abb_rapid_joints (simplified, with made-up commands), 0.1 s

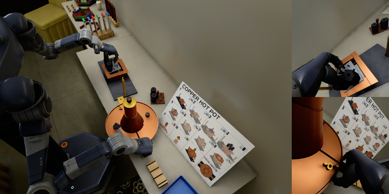R joints 104 45 -104 105 39 -53 8, 426 -353 829, 2 0 -100, 100 0 2, 37, tips 15 11 124, 15 83 126, 7 43 74, -10 40 66, -22 39 60. L joints 72 42 -82 115 28 -81 28, 464 246 923, 0 0 -100, -100 -1 0, 18, tips 15 -30 124, 24 -63 125, 6 -62 125, -10 -40 66, -22 -39 59. Torso joints 599. Base. Camera 287 -706 1741, 25 57 -79, 91 -41 -1
T_ROB_R: MoveAbsJ [103.5,45.5,-103.5,105.3,38.7,-53.4,8.3], v10, fine, tool0;
T_ROB_R: g_MoveTo 36.9;
T_ROB_R: Set_thumb [15.3,11.1,123.9];
T_ROB_R: Set_index [14.7,82.7,125.8];
T_ROB_R: Set_middle [6.7,43.3,73.6];
T_ROB_R: Set_ring [-9.6,40.1,65.7];
T_ROB_R: Set_little [-21.5,38.7,59.7];
T_ROB_L: MoveAbsJ [72.2,42.3,-81.6,115.4,28.4,-81.2,28.0], v10, fine, tool0;
T_ROB_L: g_MoveTo 17.6;
T_ROB_L: Set_thumb [14.6,-30.4,124.4];
T_ROB_L: Set_index [24.0,-63.4,124.9];
T_ROB_L: Set_middle [6.0,-62.5,125.2];
T_ROB_L: Set_ring [-10.1,-40.2,66.0];
T_ROB_L: Set_little [-21.6,-39.1,59.3];
Set_torso [599.1];
Set_base [0.0,0.0,0.0];

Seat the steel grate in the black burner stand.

T_ROB_R: g_MoveTo 36.7;
T_ROB_R: Set_thumb [15.2,11.2,123.9];
T_ROB_R: Set_index [14.6,82.6,125.8];
T_ROB_R: Set_middle [6.7,43.3,73.7];
T_ROB_R: Set_little [-20.6,38.8,59.7];
T_ROB_L: MoveAbsJ [71.8,41.5,-81.6,116.1,25.7,-83.1,31.3], v40, fine, tool0;
T_ROB_L: g_MoveTo 17.5;
T_ROB_L: Set_thumb [14.8,-29.9,124.3];
T_ROB_L: Set_index [23.7,-63.6,125.0];
T_ROB_L: Set_middle [6.0,-62.6,125.1];
T_ROB_L: Set_ring [-10.2,-40.1,65.5];
T_ROB_L: Set_little [-21.3,-39.1,59.3];
Set_base [-0.1,0.0,0.0];
